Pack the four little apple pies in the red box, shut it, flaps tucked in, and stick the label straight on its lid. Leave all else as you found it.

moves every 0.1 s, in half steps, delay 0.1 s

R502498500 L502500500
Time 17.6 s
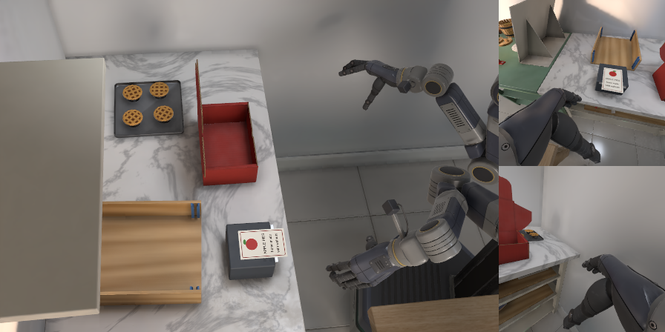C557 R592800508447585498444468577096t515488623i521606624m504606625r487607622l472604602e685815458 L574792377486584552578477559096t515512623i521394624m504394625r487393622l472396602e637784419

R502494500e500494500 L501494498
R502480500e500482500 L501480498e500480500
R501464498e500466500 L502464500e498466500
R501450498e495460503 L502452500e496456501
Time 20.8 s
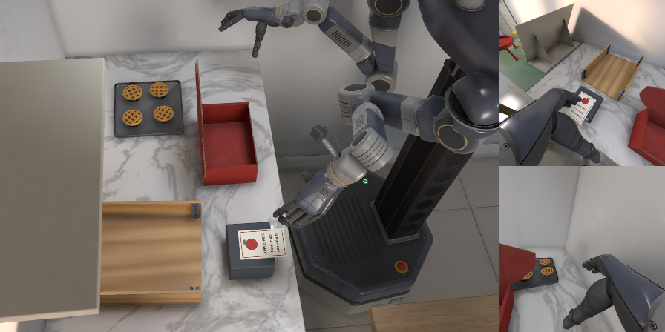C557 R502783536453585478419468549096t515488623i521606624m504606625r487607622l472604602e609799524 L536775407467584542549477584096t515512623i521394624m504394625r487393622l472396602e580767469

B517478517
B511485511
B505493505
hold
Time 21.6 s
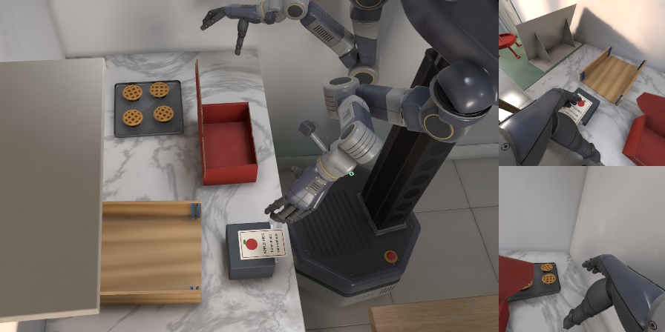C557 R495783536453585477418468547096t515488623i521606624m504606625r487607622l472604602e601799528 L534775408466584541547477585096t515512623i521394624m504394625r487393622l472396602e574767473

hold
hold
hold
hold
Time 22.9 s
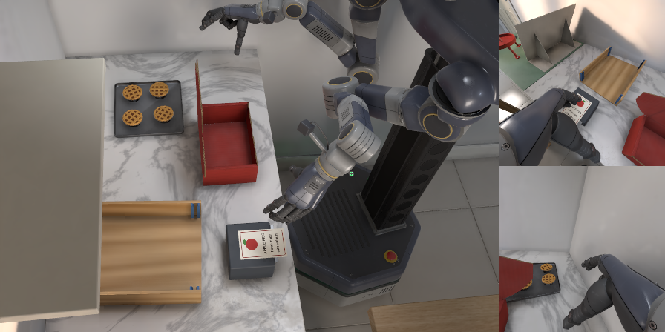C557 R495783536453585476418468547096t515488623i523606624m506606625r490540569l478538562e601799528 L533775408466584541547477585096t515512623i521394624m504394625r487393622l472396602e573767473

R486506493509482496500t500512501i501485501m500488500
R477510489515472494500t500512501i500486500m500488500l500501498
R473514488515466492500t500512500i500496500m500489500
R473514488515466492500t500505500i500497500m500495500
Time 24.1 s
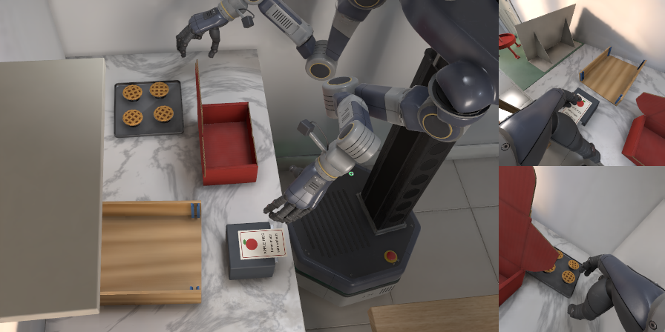C557 R477792528483597482406478475068t515506624i524588625m506589625r490540566l478539559e565797534 L533775408466584541547477585096t515512623i521394624m504394625r487393622l472396602e573767473

R449510475513466493500
R447510476513466493500l500500501
R447512477513466493500
R448514481511466493500
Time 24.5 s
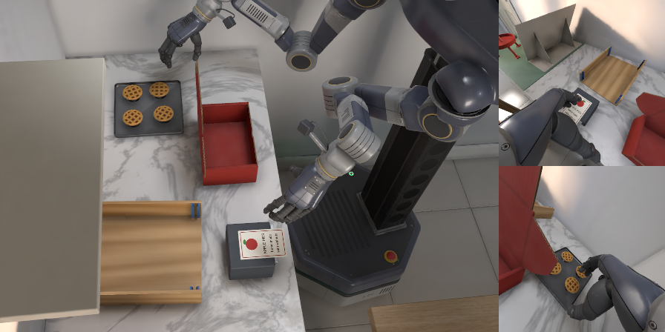C557 R465794523493599488414488450068t515505624i524588625m506588625r490540566l478539560e550790537 L533775408466584541547477585096t515512623i521394624m504394625r487393622l472396602e573767473

R448516488509466494500
R447520494508466492500l501500500
R451526501506468492500
R460532505505474495500
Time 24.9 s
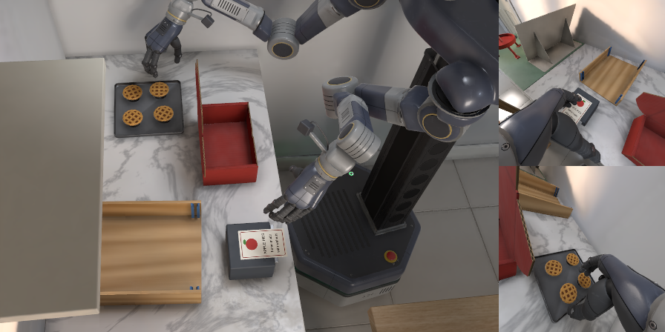C557 R454799521502600494430497429068t515505624i524588625m506588625r490540567l479539560e536779540 L533775408466584541547477585096t515512623i521394624m504394625r487393622l472396602e574767473

R476538504503484497500
R492534502
R500518500500498500500
hold
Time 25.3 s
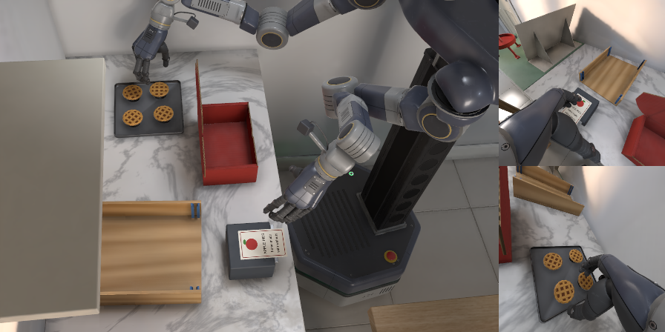C557 R449807522505600496438500422068t515505624i524588625m506588625r490540567l479539560e533776541 L533775408466584541547477585096t515512623i521394624m504394625r487393622l472396602e574767473

hold
hold
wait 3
R505496497
hold
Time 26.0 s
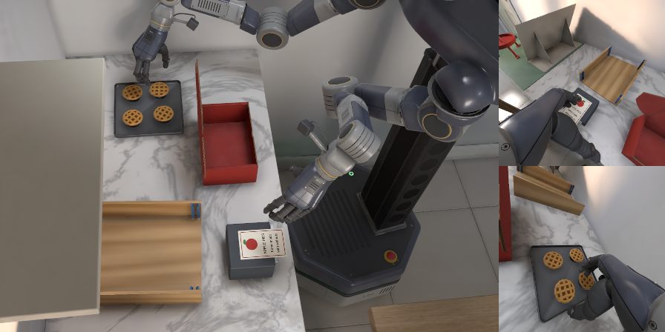C557 R449806522505600496438500422068t515505624i524588625m506588625r490540567l479539560e533776541 L533775408466584541547477585096t515512623i521394624m504394625r487393622l472396602e573767473

hold
hold
R507510494
R512524489
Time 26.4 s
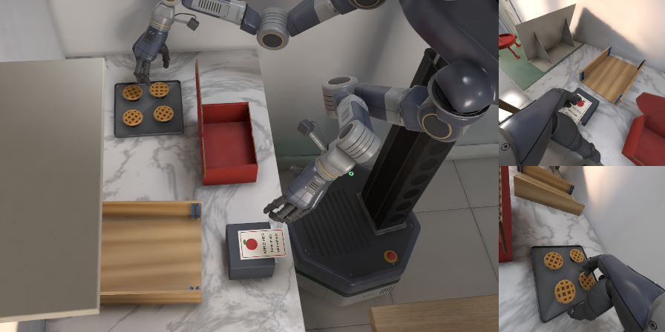C557 R449807522505600496438500422068t515505624i524588625m506588625r490540567l479539560e534777541 L533775408466584541547477585096t515512623i521394624m504394625r487393622l472396602e573767473

R511538487
R508544492
R505544497
R501536498
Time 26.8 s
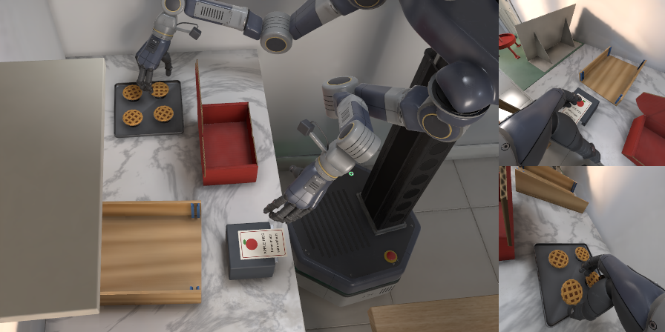C557 R451816520505600496438500422068t515505624i524588625m506588625r490540567l479539560e537780539 L533775408466584541547477585096t515512623i521394624m504394625r487393622l472396602e573767473

R501532498
R502528500
R504516499
hold
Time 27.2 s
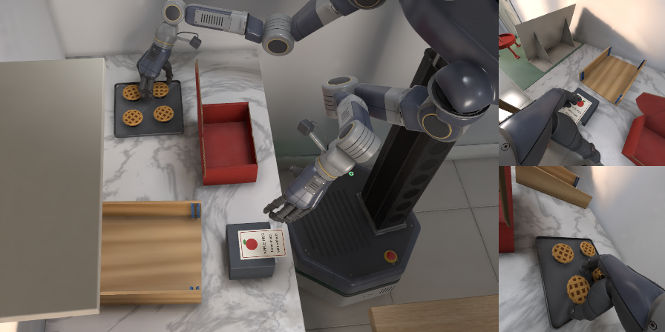C557 R451822520505600496438500422068t515505624i524588625m506588625r490540567l479539560e537781539 L533775408466584541547477585096t515512623i521394624m504394625r487393622l472396602e573767473

hold
Rt500504500i500496500m500496500
Rt500512500i500488500m500488500
R502498500t500502500i500499500m500499500
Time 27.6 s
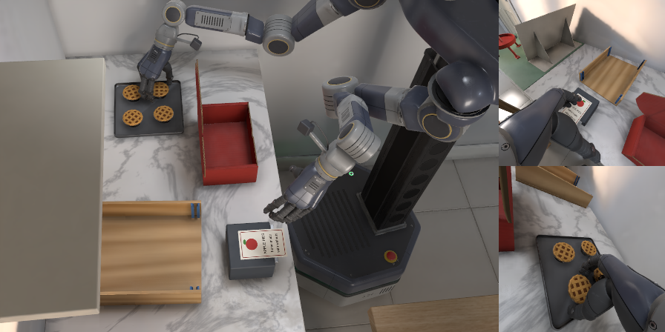C557 R451823520505600496438500422060t515509624i524583625m506584625r490540567l479539560e538781539 L533775408466584541547477585096t515512623i521394624m504394625r487393622l472396602e574767473

Rt500506500i500498500m500498500r500500498l500500498
Rt500506500i500498500m500498500r500500497
Rr500500497l500500497
Rt500499500i500497500r500500501l500500501
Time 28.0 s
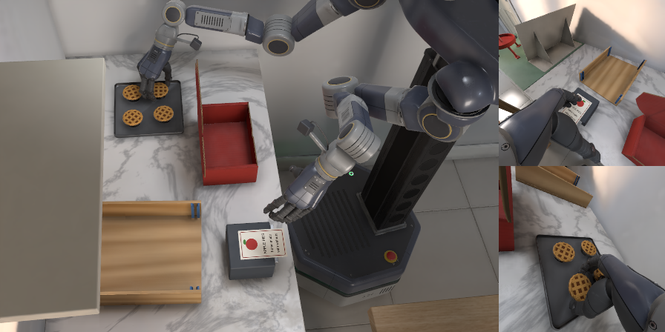C557 R451823520505600496438500422052t515514625i524580626m506581626r490540564l479539558e537781539 L533775408466584541547477585096t515512623i521394624m504394625r487393622l472396602e573767473

Rt500503500i500499500
R502496500t500505499i500498499m500498499r500500499l500500499
R502486500t500507499r500500497
R502472500i499497500m500497499
R502456500r500500497l501501498
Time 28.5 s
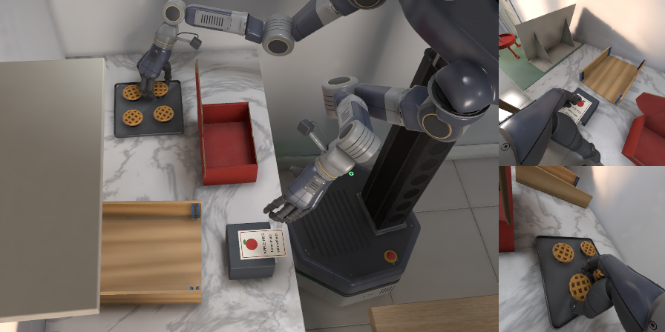C557 R451819520505600496438500422050t515516624i524580625m506581625r490540563l478539557e537780539 L533775408466584541547477585096t515512623i521394624m504394625r487393622l472396602e573767473

R504448499t501505500l501501498
R503454497i500497500r500501498l501501498
R501464498
R501480498
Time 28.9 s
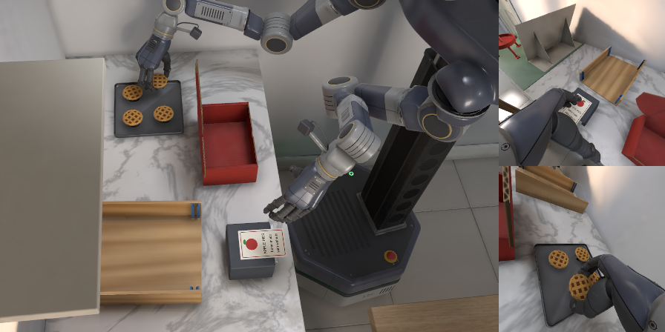C557 R451811520505600496438500422049t515516624i524579625m506580625r490541560l479541554e536779540 L533775408466584541547477585096t515512623i521394624m504394625r487393622l472396602e574767473

R502492500i500497500m500497500r500501498l500500499
hold
Rt500506500m500497500
R506496499
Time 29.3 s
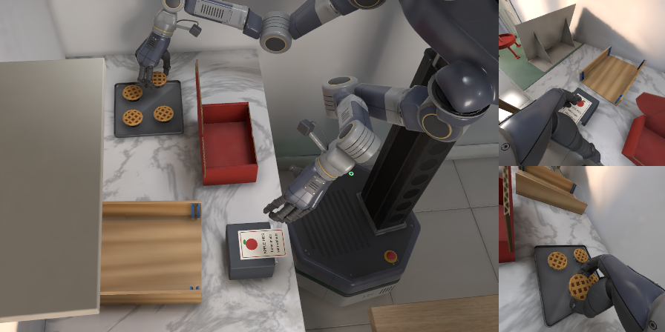C557 R451810520505600496438500422048t515516625i524579626m506579625r490542559l479541554e535779540 L533775408466584541547477585096t515512623i521394624m504394625r487393622l472396602e573767473

R527494502500506500500
R551490508500512500500
R577486513500516500500
R596482516500520500500
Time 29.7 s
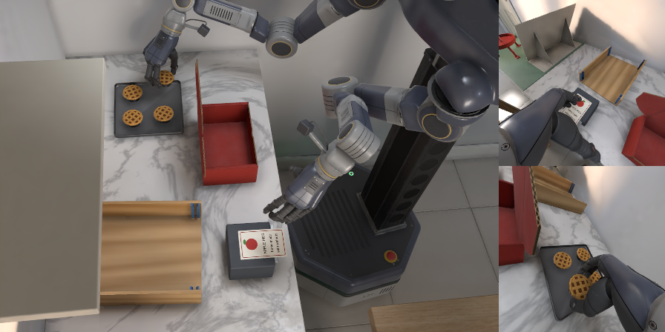C557 R463808522504600495431500428047t515517625i524579626m506579625r490542559l479541553e544786539 L533775408466584541547477585096t515512623i521394624m504394625r487393622l472396602e573767473

R605482516500520500500
R602482515500520500500
R597480512501518498500
R594480505501516498500t499506499i500496500m500496500
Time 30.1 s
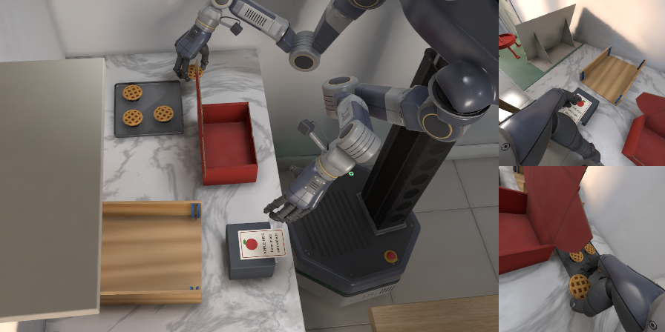C557 R482804525503600495422499438047t515517625i524579626m506579625r490542559l479541553e562795537 L533775408466584541547477585096t515512623i521394624m504394625r487393622l472396602e573767473

R585478494500512498500
R574476483
R555472464500494498500
R540470443500484500500
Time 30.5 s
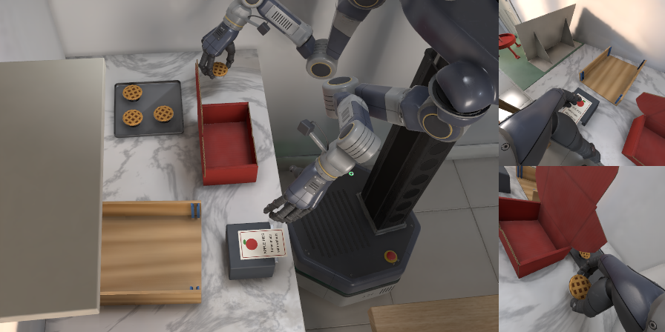C557 R498799521503600495419500441046t514517625i524578626m506578626r490542559l479541553e572798534 L534775408466584541547477585096t515512623i521394624m504394625r487393622l472396602e573767473

R523472425500474500500t501505499m500497499
R514474412501468498500t501504499r500500501
R514482410500464498500l500500501
R519490413500464500500
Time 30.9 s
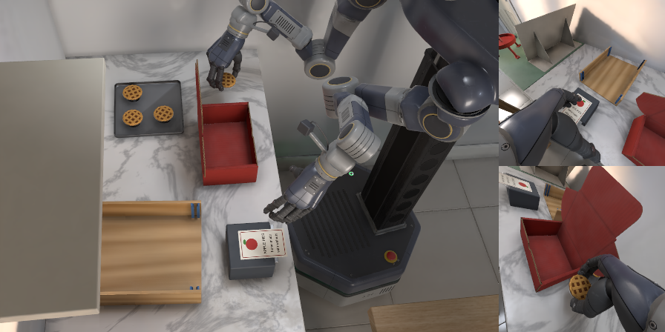C557 R502794501505600496437500422046t515517624i524577626m506578625r490542560l478541554e567797533 L533775408466584541547477585096t515512623i521394624m504394625r487393622l472396602e573767473

R524496418500464500500t501506499
R527502422498464500500
R526508428498468500500m500497499l501500499
R522514437498472500500i499497499r500500499
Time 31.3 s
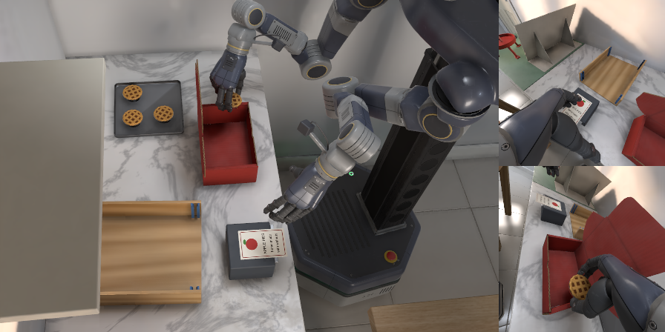C557 R506795486506600498456500410045t515518624i524577626m506578625r490542560l478541554e563796531 L533775408466584541547477585096t515512623i521394624m504394625r487393622l472396602e573767473

R515522459500480500500t500506500
R508530482
R505522495498498500500
hold
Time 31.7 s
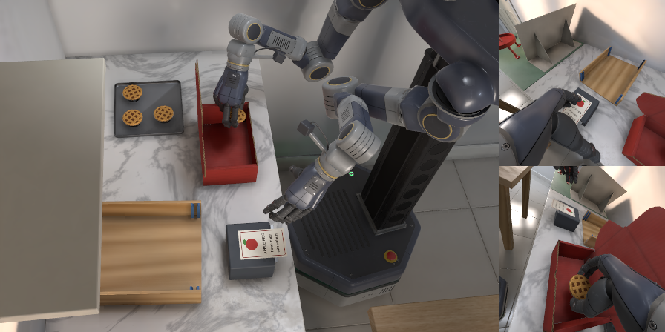C557 R508800480506600498465500406045t515518624i523577625m506578625r490541559l479541553e565797530 L533775408466584541547477585096t515512623i521394624m504394625r487393622l472396602e573767473

hold
hold
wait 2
R502514501
R502534501
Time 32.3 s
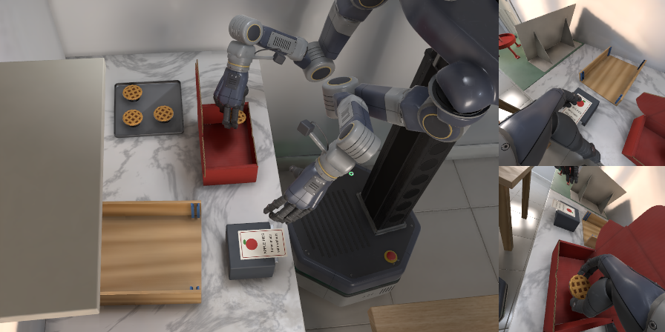C557 R508800480506600497465500406044t515518624i523577625m506578625r490541559l479541553e566797531 L533775408466584541547477585096t515512623i521394624m504394625r487393622l472396602e573767473

R502552500
R502562500
R502562500
R502556500
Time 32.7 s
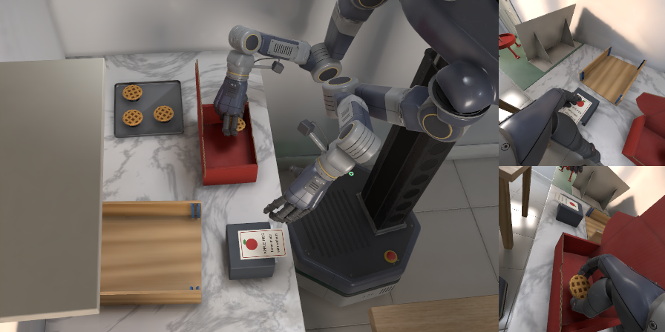C557 R508813481506600497465500406044t515518624i523577625m506578625r490541559l479541553e574799531 L533775408466584541547477585096t515512623i521394624m504394625r487393622l472396602e573767473

R502546500
R502538501t499504499i500498500m500498500
R502522501t500501500i500499500m500499500
Rt500499500i500501500m500501500
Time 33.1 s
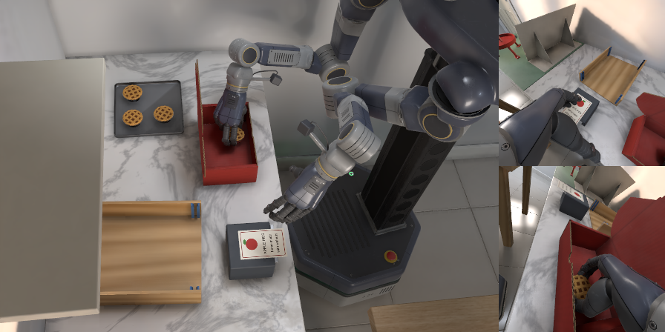C557 R508822481506600497465500406044t515518624i523577625m506578625r490541559l479541553e578799531 L533775408466584541547477585096t515512623i521394624m504394625r487393622l472396602e573767473

Rt501498500i500502500m500502500
Rt500497500i500504500m500504500
Rt500496500i500505500m500505500
Rt500492500i500507500m500507500r500500502l500499502
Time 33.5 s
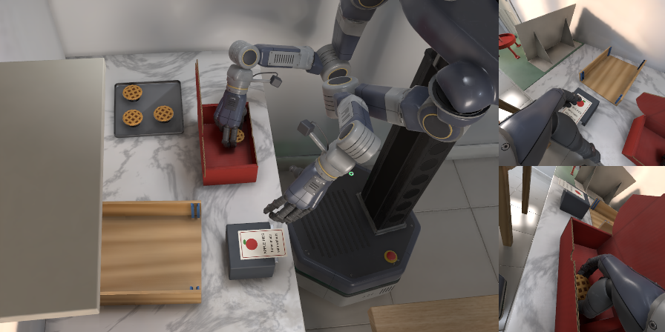C557 R508823481506600497465500406050t515515624i524580625m506581625r490541559l479541553e578799531 L533775408466584541547477585096t515512623i521394624m504394625r487393622l472396602e573767473

Ri500505500m500505500r500500503
Rm500502500r500500504
Rl500500502
Rl500500502
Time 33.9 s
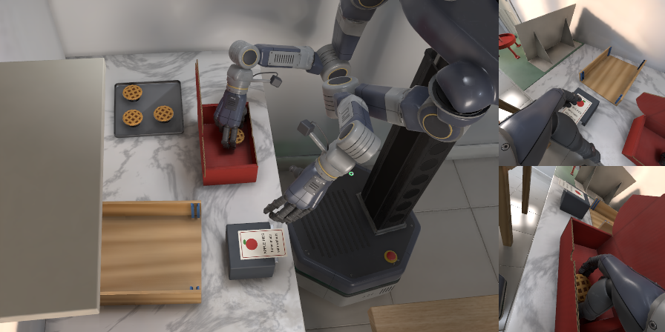C557 R508822481506600497465500406063t515508624i524586625m506586625r490541562l479540555e578799531 L533775408466584541547477585096t515512623i521394624m504394625r487393622l472396602e573767473

Rr499500502
Rl500500502
hold
Rr500499501l500500502
hold
Rr500499501
hold
R500500500
hold
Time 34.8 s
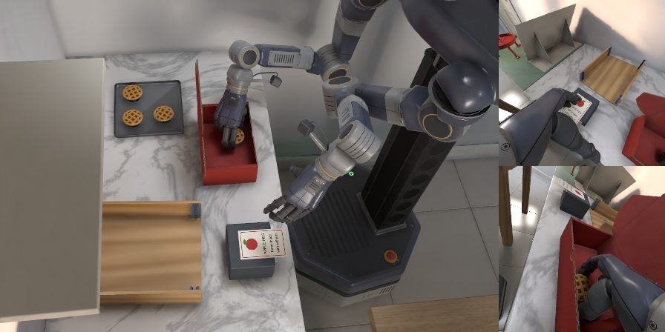C557 R508822481506600497465500406063t515508624i524586625m506586625r490540566l478539559e578799531 L533775408466584541547477585096t515512623i521394624m504394625r487393622l472396602e573767473

hold
hold
R502484500
R502466500
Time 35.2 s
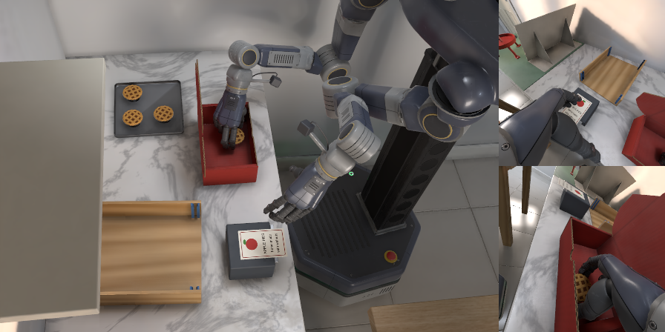C557 R508821481506600497465500406063t515508624i524586625m506586625r490540566l478539559e577799531 L533775408466584541547477585096t515512623i521394624m504394625r487393622l472396602e573767473

R502444500
R502424501t500497500i500503500m500503500
R503416512502504501500
R500420527502510501500t500498500m500502500
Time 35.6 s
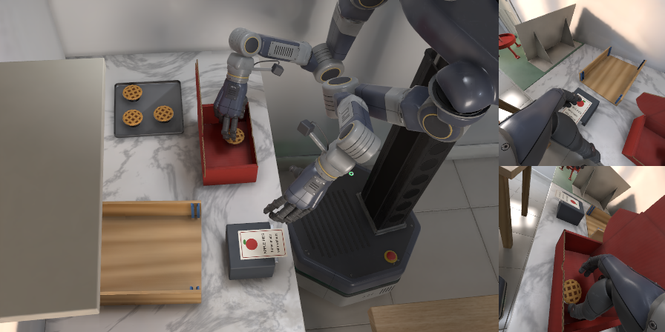C557 R508807482505600498464500407067t515506624i524588625m506588625r490540566l478539559e571798531 L533775408466584541547477585096t515512623i521394624m504394625r487393622l472396602e573767473

R496444554501520504500
R495468581501528506500
R494482598503532505500
R491486601505534505500
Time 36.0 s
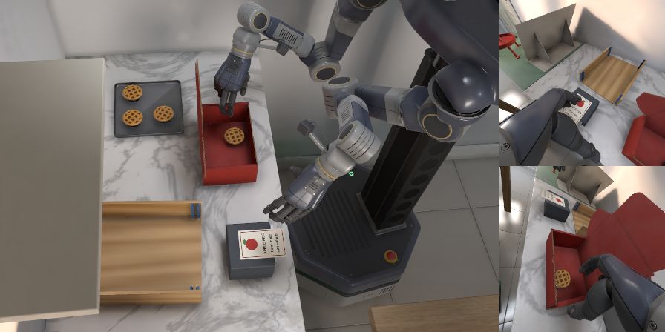C557 R506798498501600499447499415068t515505624i524588625m506588625r490540566l478539559e572798532 L533775408466584541547477585096t515512623i521394624m504394625r487393622l472396602e573767473

R484490596503536505500
R476494590501536504500
R465498580500534502500
R452500569498532499500
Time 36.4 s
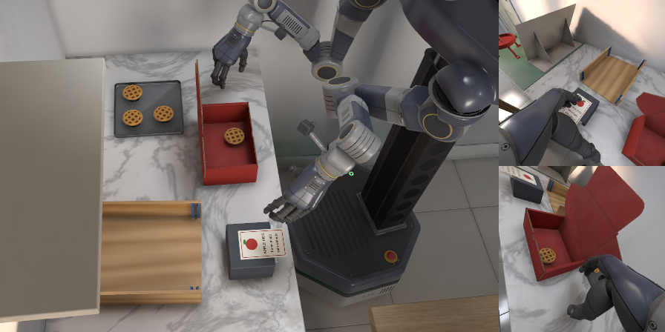C557 R500797519498600499424498435068t515505624i524588625m506588625r490540566l478539559e573799533 L533775408466584541547477585096t515512623i521394624m504394625r487393622l472396602e573767473

R435506554493530496500e461490517
R417512538490528492500
R405514522488526493500
R399510507488522495500
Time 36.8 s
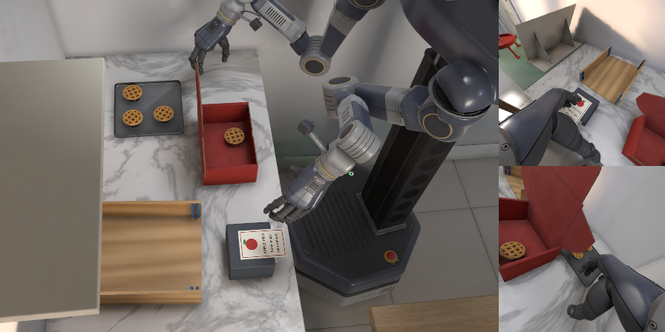C557 R481800527504599491412499452068t515505624i524588625m506588625r490540566l478539559e563796537 L533775408466584541547477585096t515512623i521394624m504394625r487393622l472396602e573767473

R398508493491516496500
R398506485493512496500
R398504477495508497500
R399500472496506499500
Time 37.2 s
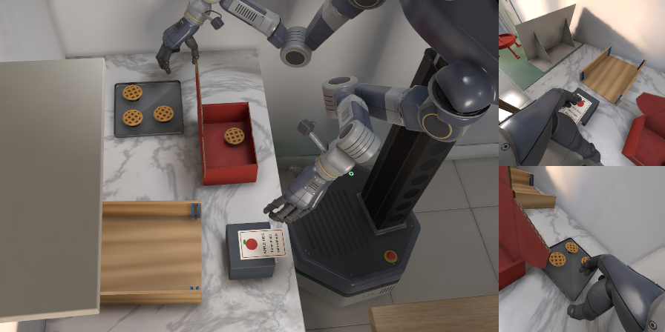C557 R459801524507599485409500459068t515505624i524588625m506588625r490540566l478539559e547788538 L533775408466584541547477585096t515512623i521394624m504394625r487393622l472396602e574767473

R398500469496506499500
R400500466496506499500
R404500467496504501500
R415504469496502501500
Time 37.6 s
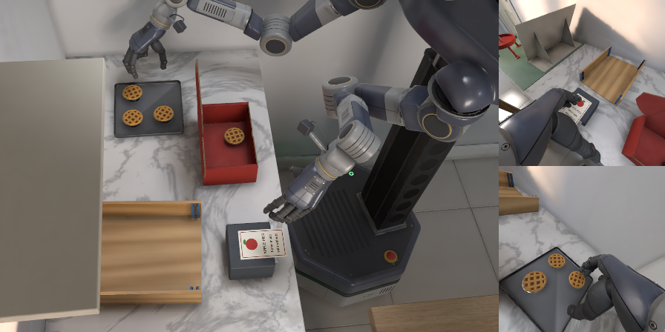C557 R439802519508598482407501462068t515505624i524588625m506588625r490540566l478539559e532775537 L533775408466584541547477585096t515512623i521394624m504394625r487393622l472396602e574767473

R445518478498502500500
R476528487
R494522493
hold
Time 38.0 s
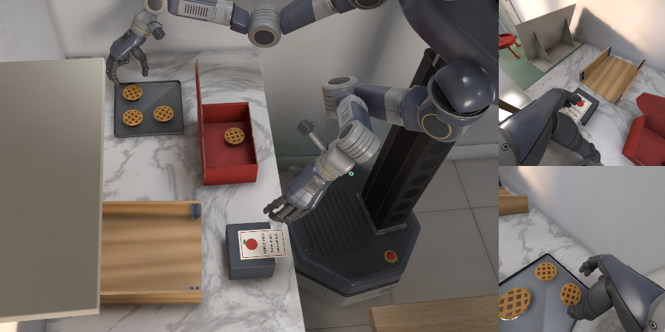C557 R431806517508598481407500463068t515505624i524588625m506588625r490540566l478539559e526769536 L533775408466584541547477585096t515512623i521394624m504394625r487393622l472396602e574767473

hold
hold
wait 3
R503496497
hold
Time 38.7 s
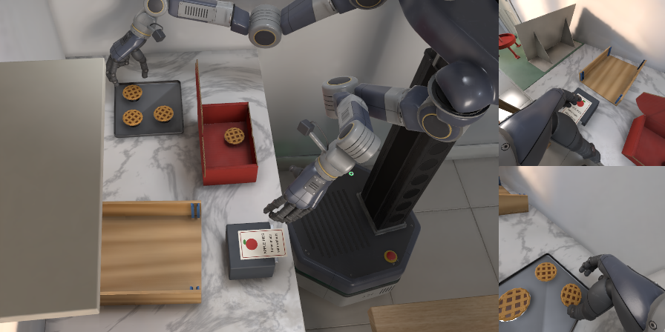C557 R431806517508598481407500463068t515505624i524588625m506588625r490540566l478539559e527769535 L533775408466584541547477585096t515512623i521394624m504394625r487393622l472396602e574767473

hold
hold
R502510500
R502524500
